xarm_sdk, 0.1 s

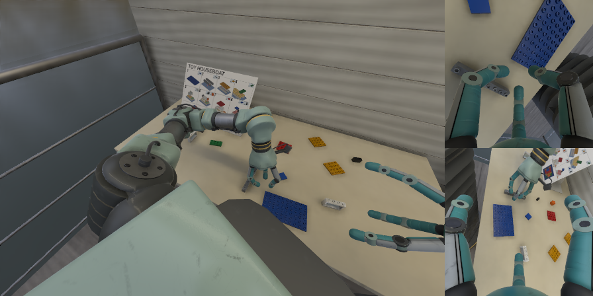R 387 -62 259, -4 82 -56, 100 3 -2, 142, tips 0 -82 147, 71 41 147, -71 41 147. L 373 156 78, -4 -36 -93, 2 -93 36, 35, tips 0 26 147, 22 -13 146, -22 -13 147. Base. Camera 77 58 575, 44 49 -75, 75 -67 0
right.set_servo_cartesian([386.5, -62.3, 258.5, -177.5, -55.6, 89.6])
right.set_gripper_position(850)
right.move_thumb(0.0, -81.8, 146.7)
right.move_index(70.7, 40.8, 146.7)
right.move_middle(-70.7, 40.8, 146.7)
left.set_servo_cartesian([373.1, 156.1, 78.1, 159.1, 2.5, 0.2])
left.set_gripper_position(211)
left.move_thumb(0.0, 25.6, 146.6)
left.move_index(22.1, -13.2, 146.3)
left.move_middle(-22.0, -12.9, 146.8)
base.move(0.0, 0.0, 0.0)

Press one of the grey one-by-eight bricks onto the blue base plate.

right.set_servo_cartesian([386.6, -62.2, 258.5, -177.5, -55.6, 89.6])
left.set_servo_cartesian([372.2, 171.5, 67.0, 166.2, 3.3, 5.0])
left.set_gripper_position(215)
left.move_thumb(0.0, 25.8, 146.7)
left.move_index(22.4, -13.4, 146.4)
left.move_middle(-22.4, -13.4, 146.4)
base.move(0.0, -0.1, 0.0)
